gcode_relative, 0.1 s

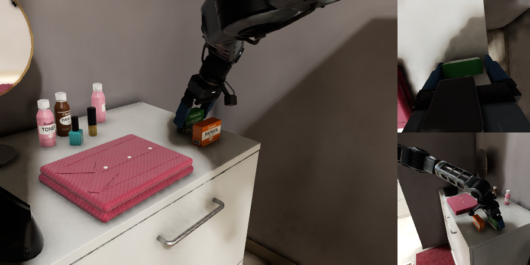R 984 -233 822, 42 0 -91, 1 -100 0, 94. Camera 434 451 1139, 56 -74 -38, -78 -63 6

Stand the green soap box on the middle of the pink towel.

G91 G1 X0.0 Y-0.1 Z-0.7
